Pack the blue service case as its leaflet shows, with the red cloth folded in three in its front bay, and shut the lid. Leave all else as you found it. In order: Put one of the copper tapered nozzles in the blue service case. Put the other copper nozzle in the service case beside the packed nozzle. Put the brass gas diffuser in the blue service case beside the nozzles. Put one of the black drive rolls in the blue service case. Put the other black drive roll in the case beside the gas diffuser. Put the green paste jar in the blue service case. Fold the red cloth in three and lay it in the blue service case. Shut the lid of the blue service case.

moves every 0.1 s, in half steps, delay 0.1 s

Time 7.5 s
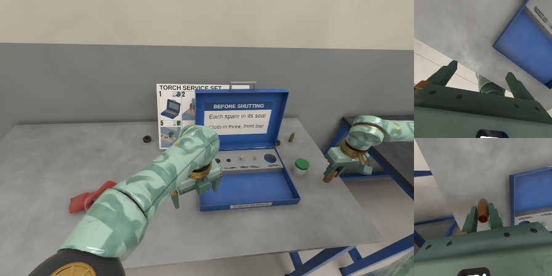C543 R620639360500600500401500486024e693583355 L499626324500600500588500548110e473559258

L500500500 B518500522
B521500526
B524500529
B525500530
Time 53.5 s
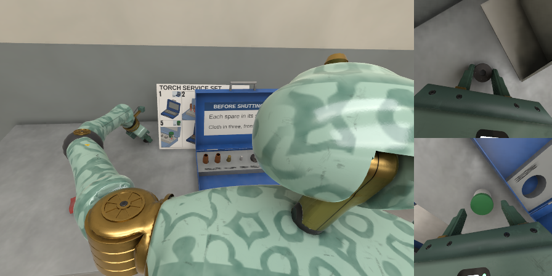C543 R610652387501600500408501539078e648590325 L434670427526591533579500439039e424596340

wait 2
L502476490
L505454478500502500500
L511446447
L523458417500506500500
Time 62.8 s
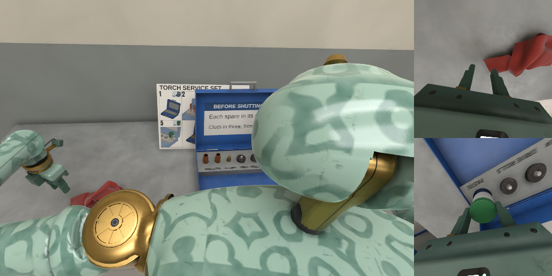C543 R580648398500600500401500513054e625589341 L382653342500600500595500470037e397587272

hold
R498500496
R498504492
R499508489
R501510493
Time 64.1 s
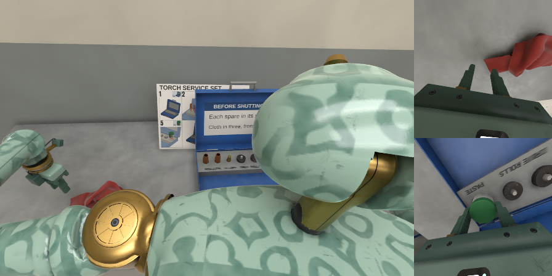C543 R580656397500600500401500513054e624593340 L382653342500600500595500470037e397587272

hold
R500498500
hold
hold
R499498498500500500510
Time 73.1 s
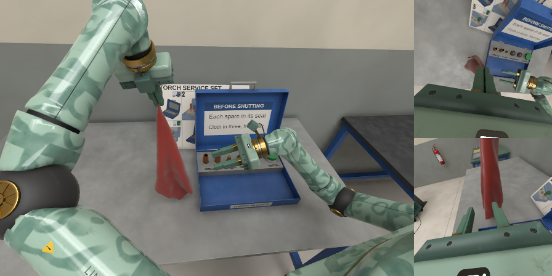C543 R511616351407535488487500599040e618637331 L472571359510594531599486510002e452555281

hold
hold
hold
hold
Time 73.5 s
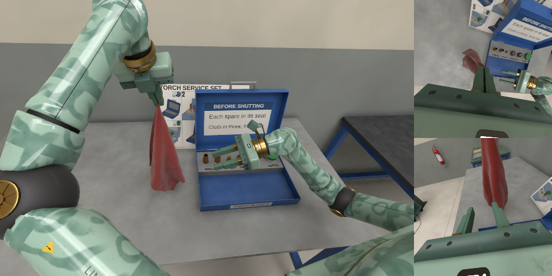C543 R512616351407535488487500599040e618637331 L473571359510594531599486510002e452555281

hold
hold
hold
hold
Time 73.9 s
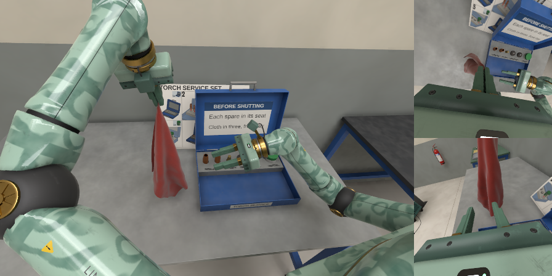C543 R512616351407535488487500599040e618637331 L473571359510594531599486510002e452555281

hold
hold
hold
hold
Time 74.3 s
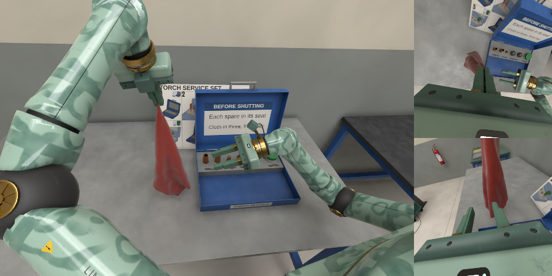C543 R511616351407535488487500599040e618637331 L473571359510594531599486510002e452555281

hold
hold
hold
hold
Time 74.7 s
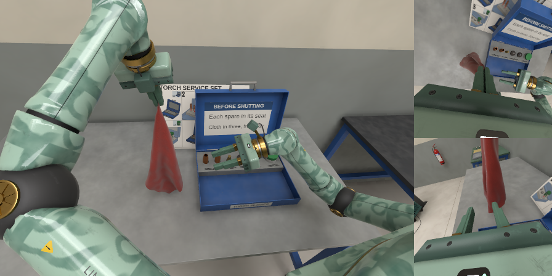C543 R511616351407535488487500599040e618637331 L473571359510594531599486510002e452555281

hold
hold
hold
hold
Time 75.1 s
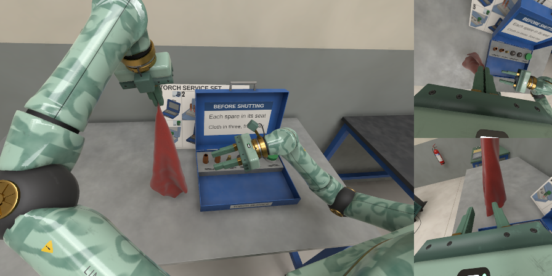C543 R511616351407535488487500599040e618637331 L473571359510594531599486510002e452555281

hold
hold
hold
hold
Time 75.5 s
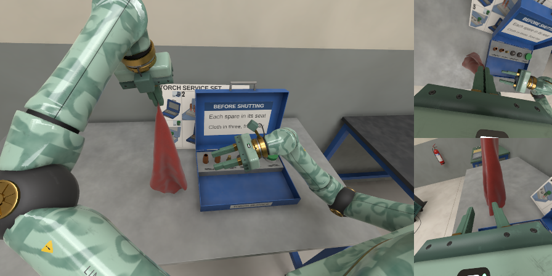C543 R511616351407535488487500599040e618637331 L473571359510594531599486510002e452555281

hold
hold
hold
hold
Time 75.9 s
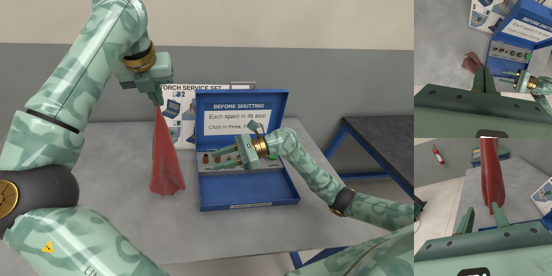C543 R511616351407535488487500599040e618637331 L473571359510594531599486510002e452555281

hold
hold
hold
hold
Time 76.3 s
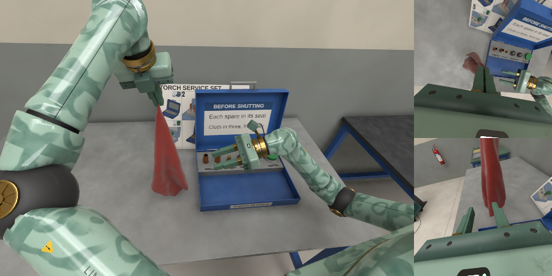C543 R511616351407535488487500599040e618637331 L473571359510594531599486510002e452555281

hold
hold
hold
hold
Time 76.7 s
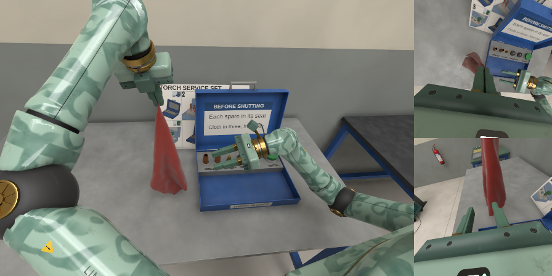C543 R511616351407535488487500599040e618637331 L473571359510594531599486510002e452555281

hold
hold
hold
hold
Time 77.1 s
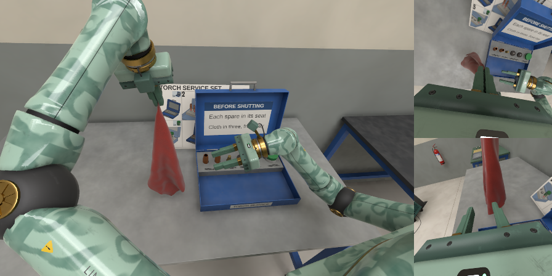C543 R511616351407535488487500599040e618637331 L473571359510594531599486510002e452555281

hold
hold
hold
hold
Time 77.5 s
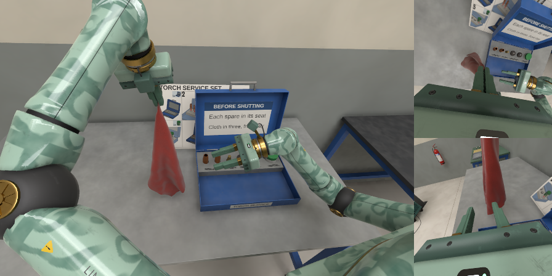C543 R511616351407535488487500599040e618637331 L473571359510594531599486510002e452555281

hold
hold
hold
hold
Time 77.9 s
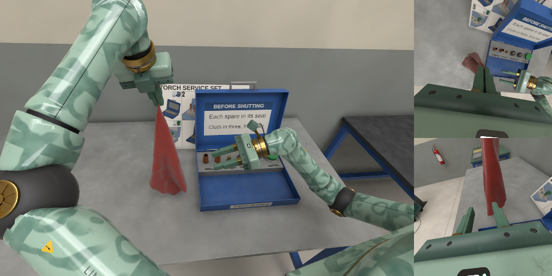C543 R511616351407535488487500599040e618637331 L473571359510594531599486510002e452555281

hold
hold
hold
hold
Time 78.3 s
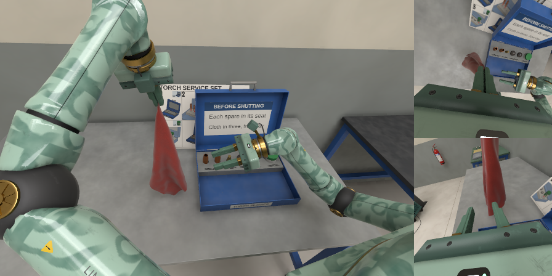C543 R511616351407535488487500599040e618637331 L473571359510594531599486510002e452555281

hold
hold
hold
hold
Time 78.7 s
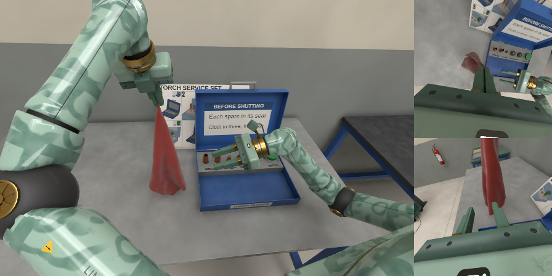C543 R511616351407535488487500599040e618637331 L473571359510594531599486510002e452555281

hold
hold
hold
hold
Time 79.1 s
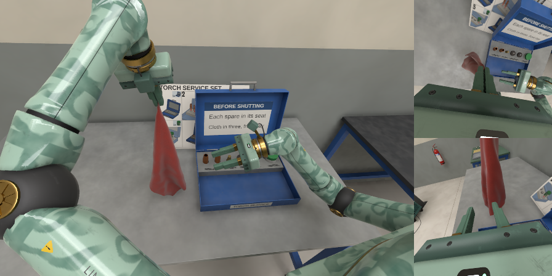C543 R511616351407535488487500599040e618637331 L473571359510594531599486510002e452555281

hold
hold
hold
hold
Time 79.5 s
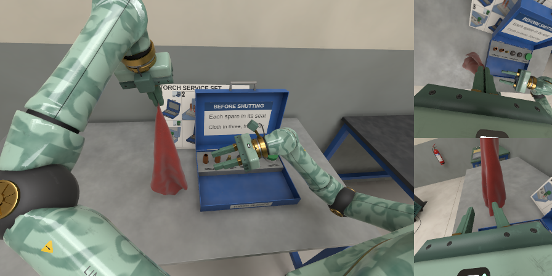C543 R511616351407535488487500599040e618637331 L473571359510594531599486510002e452555281

hold
hold
hold
hold
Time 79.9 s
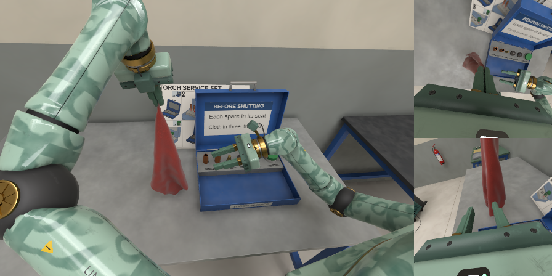C543 R511616351407535488487500599040e618637331 L473571359510594531599486510002e452555281

hold
hold
hold
hold
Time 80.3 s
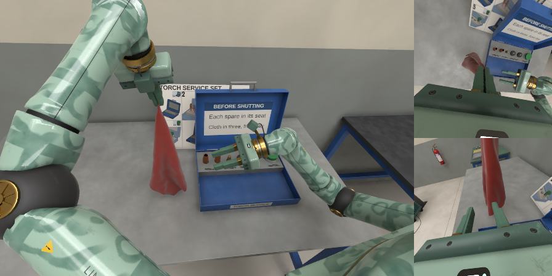C543 R511616351407535488487500599040e618637331 L473571359510594531599486510002e452555281

hold
hold
hold
hold
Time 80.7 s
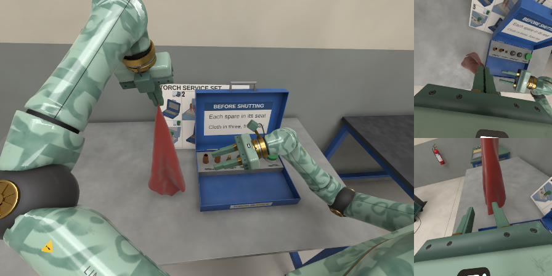C543 R511616351407535488487500599040e618637331 L473571359510594531599486510002e452555281

hold
L502498499503508503500
L502498499505520506500
L499500498506528508500
L499500498509532509500
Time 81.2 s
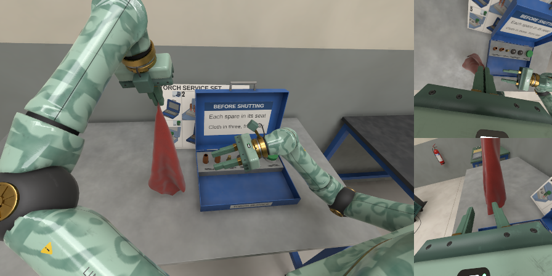C543 R511616351407535488487500599040e618637331 L473570359511594532599489500002e452556281

L500500500509534511500
L502500499509536511500
L502498499510536513500
L500498500510536513500
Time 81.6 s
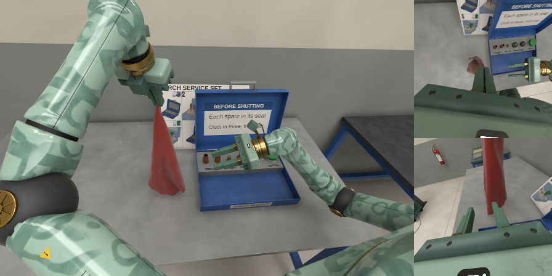C543 R511616351407535488487500599040e618637331 L473571359512593535597496478002e450559281

L499498498510536513500
L499500498508534514500
L500500500510534513500
L502500499510534513500
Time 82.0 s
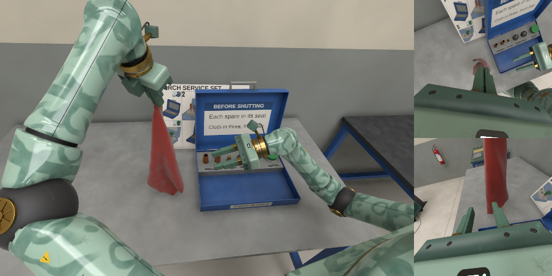C543 R511616351407535488487500599040e618637331 L472571359513591539589507454002e449562281

L502500499510534513500
L502498499509534516500
L500498500509534516500
L502500499511534515500
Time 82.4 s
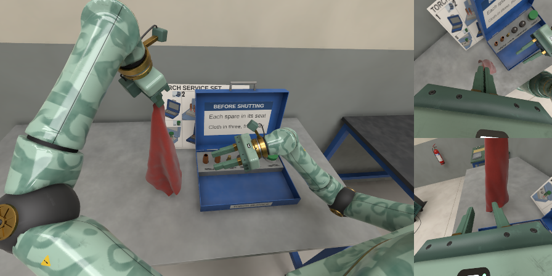C543 R511616351407535488487500599040e618637331 L473571359514590542571521433002e449565281

L501500497511534515500
L499498498511534515500
L500498500511534515500
L502500499512532517500
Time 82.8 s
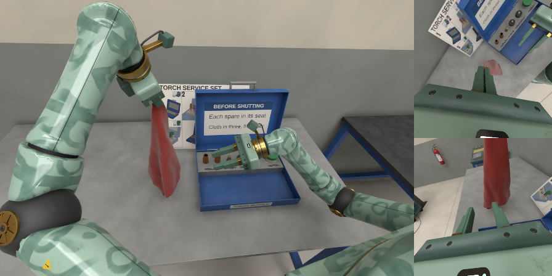C543 R511616351407535488487500599040e618637331 L472571359516588546550533420002e448568281

L501500497510532517500
L499500498510532517500
L500498500512532517500
L502500499512532517500
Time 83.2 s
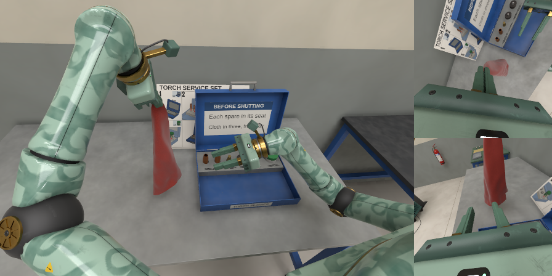C543 R511616351407535488487500599040e618637331 L472571359516586548528543414002e448571281

L502498499510532517500
L500498500511532519500e503522507
L500498500513532518500
L502500499513532518500
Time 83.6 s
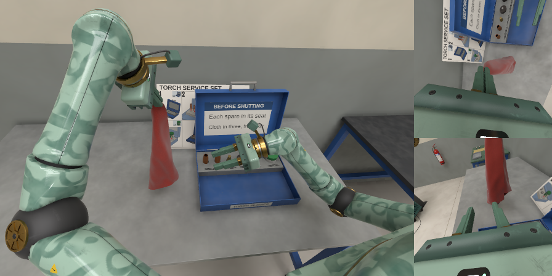C543 R511616351407535488487500599040e618637331 L473571359517584552498553415002e448575282

L501500497511532519500
L501500497511532519500
L500498500513530518500
L500498500513530518500
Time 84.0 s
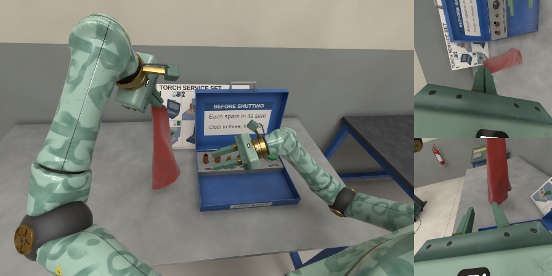C543 R511616351407535488487500599040e618637331 L473571359518582554475557422002e448579282

L500500500512530521500
L502500499512530521500
L502498499512530521500
L501498497512530521500
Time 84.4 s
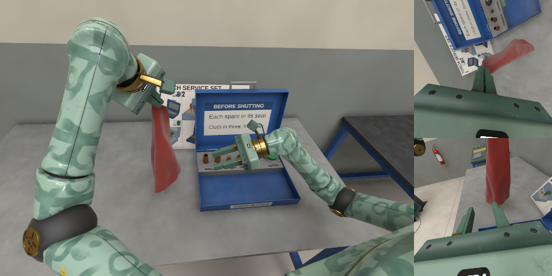C543 R511616351407535488487500599040e618637331 L473571360519579558448558438002e448582283

L499498498514530520500
L500500500514530520500
L500500500512528521500
L502500499513528523500
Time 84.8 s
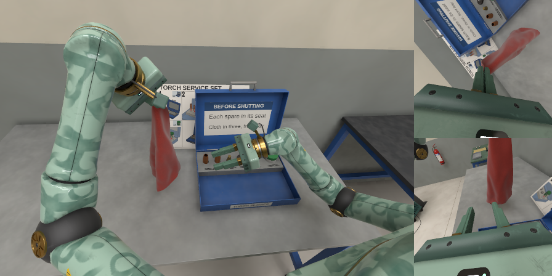C543 R511616351407535488487500599040e618637331 L472571359520577561430555454002e449586283

L502498499513528523500e507520510
L501498497513530523500
L500500500512528521500
L500498500513528523500
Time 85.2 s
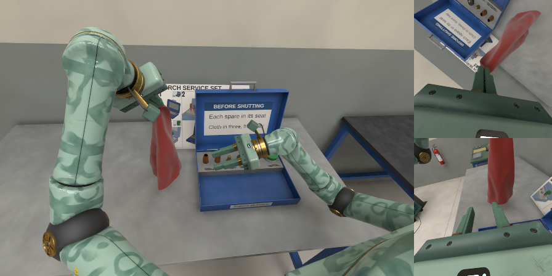C543 R511616351407535488487500599040e618637331 L472571360521574563413543478002e450589285

L501498497513528523500
L501498497514526522500
L500500500511522519500
L500500500509518516500
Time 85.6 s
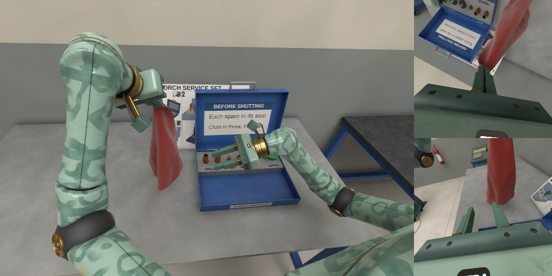C543 R511616351407535488487500599040e618637331 L472571359522572566405530499002e451593286

L502498499504510509500
hold
hold
hold
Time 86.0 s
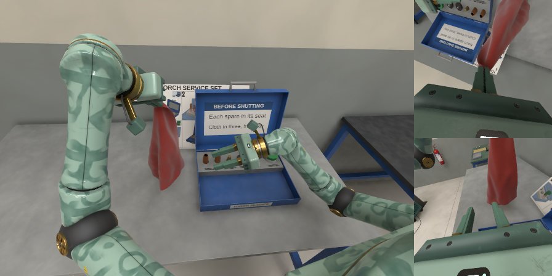C543 R511616351407535488487500599040e618637331 L472571360522571567403524506002e452594287

hold
hold
L501500497
L503500497
hold
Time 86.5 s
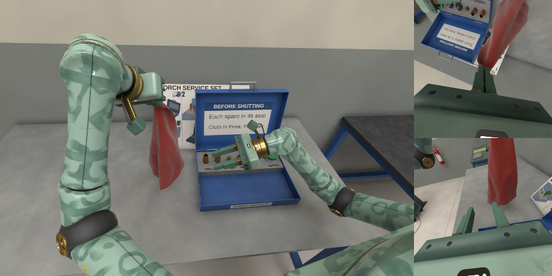C543 R511616351407535488487500599040e618637331 L472571360522571567403524506002e452594287

hold
hold
hold
hold
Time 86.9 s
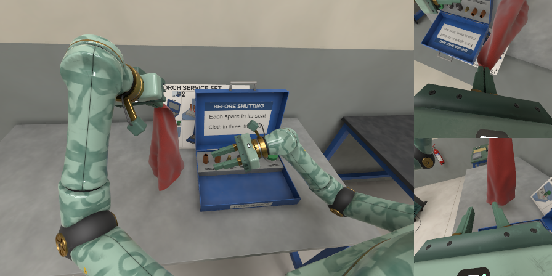C543 R511616351407535488487500599040e618637331 L473571359522571567403525506002e452594286

hold
hold
hold
hold
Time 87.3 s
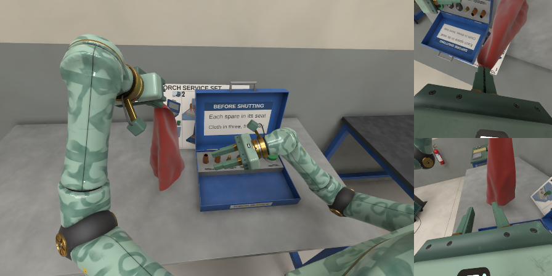C543 R511616351407535488487500599040e618637331 L473571359522571567403525506002e452594286

hold
hold
hold
hold
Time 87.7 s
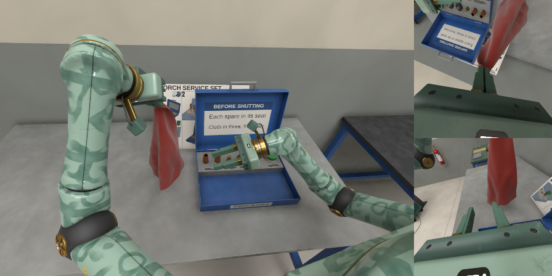C543 R511616351407535488487500599040e618637331 L473571359522571567403525506002e452594286

hold
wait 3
L500498500496502506500
L500500500491504513500
L502500499487506515500
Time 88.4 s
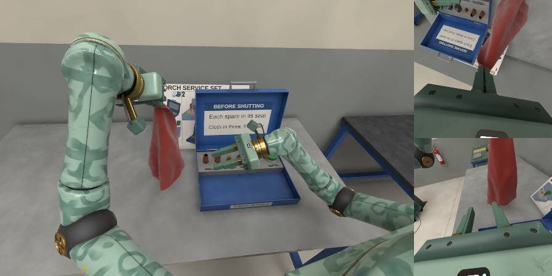C543 R511616351407535488487500599040e618637331 L473571359521573565403522506002e452593287

L502500499487506515500
L502500499485504516500
L500500500486504517500e499460503
L502498499487506515500
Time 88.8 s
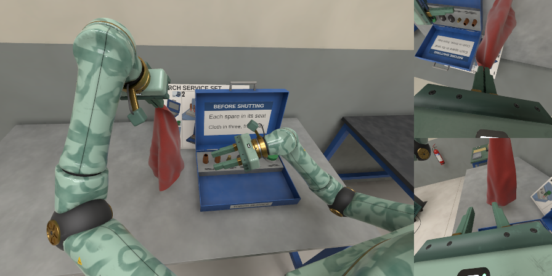C543 R511616351407535488488500599040e618637331 L473572360514582556401512508002e452586288

L501498497487506515500e497456497
L501500497485506516500
L499498498485506516500e502454499
L502498499484506514500e504452500
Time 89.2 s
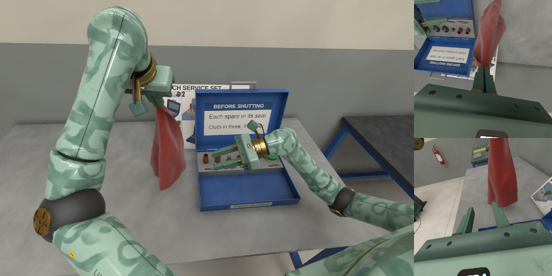C543 R511616351407535488487500599040e618637331 L473572360507588547401502511002e451578288

L502498499485506516500e504452498
L502500499485506516500
L500498500484506514500e509456500
L501496497486506513500
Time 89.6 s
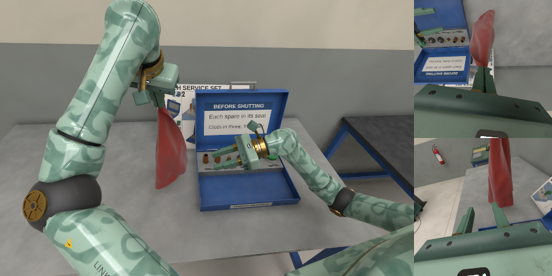C543 R512616351407535488487500599040e618637331 L473572360500593538401494515002e452568288

L500496496486506513500e512456501
L501500497484506514500
Re500500500 L500498500484506514500e519458507
L502498499484506514500e521456508
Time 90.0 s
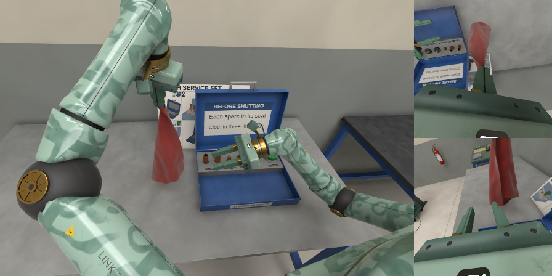C543 R511616351407535488487500599040e618637331 L473572359491596526403485521002e455559289

L502496499483506512500
L502498499483506512500e526460508
L500498500483506512500
L499496498483508512500e528462507
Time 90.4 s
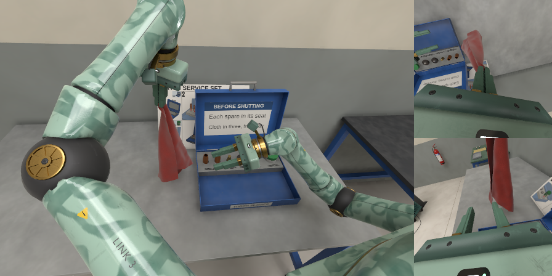C543 R511616351407535488487500599040e618637331 L473572360485598516406481527002e460551290

L501496497483508512500
L501496497485506511500
L502498499485506511500e527480510
hold
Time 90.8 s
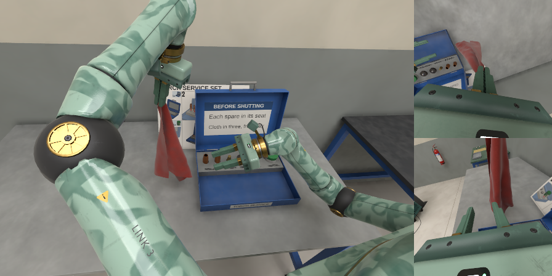C543 R512616351407535488487500599040e618637331 L473571359476597504409476535002e466545293

hold
hold
hold
hold
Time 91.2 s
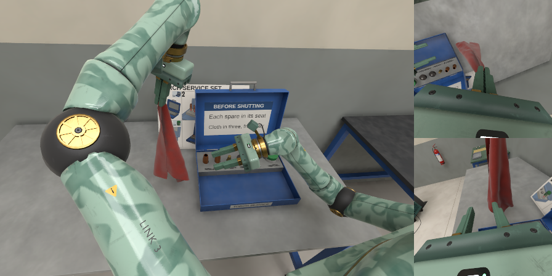C543 R511616351407535488487500599040e618637331 L473571359474597502410475536002e468543293

hold
hold
hold
hold
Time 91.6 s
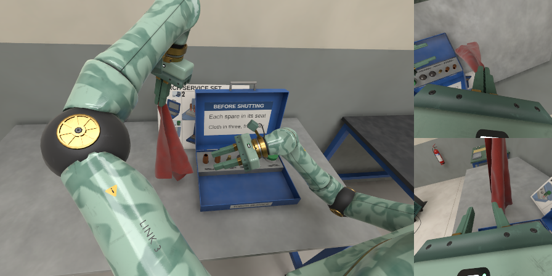C543 R511616351407535488487500599040e618637331 L473571359474597502410475536002e468543293

hold
hold
hold
hold
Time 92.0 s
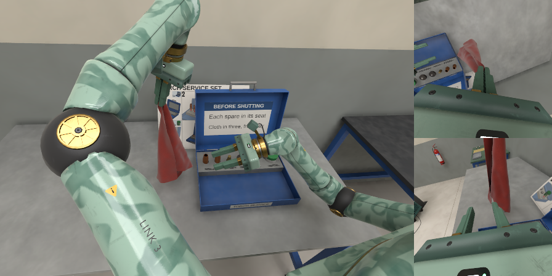C543 R511616351407535488487500599040e618637331 L473571359474597502410475536002e468543293

hold
hold
hold
hold
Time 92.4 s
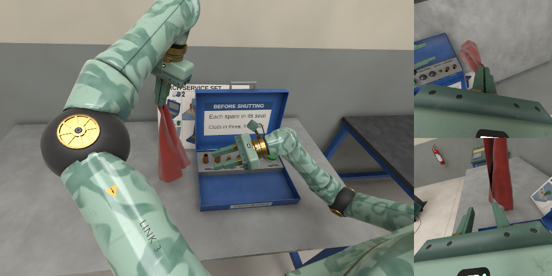C543 R511616351407535488487500599040e618637331 L473571359474597502410475536002e468543293

hold
hold
hold
hold
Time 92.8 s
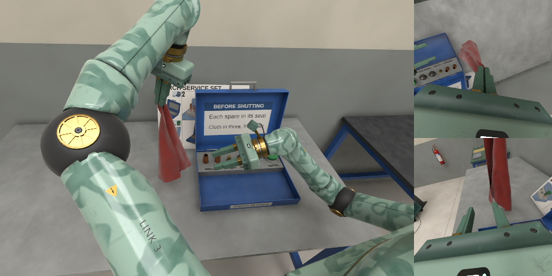C543 R511616351407535488487500599040e618637331 L473571359474597502410475536002e468543293

hold
hold
hold
hold
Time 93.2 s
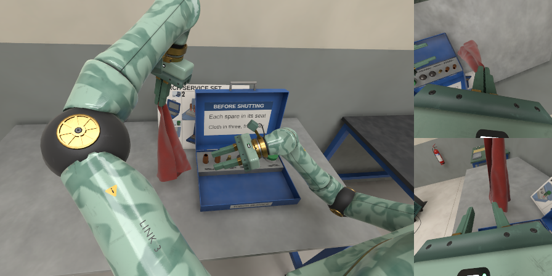C543 R511616351407535488487500599040e618637331 L473571359474597502410475536002e468543293

hold
hold
hold
hold
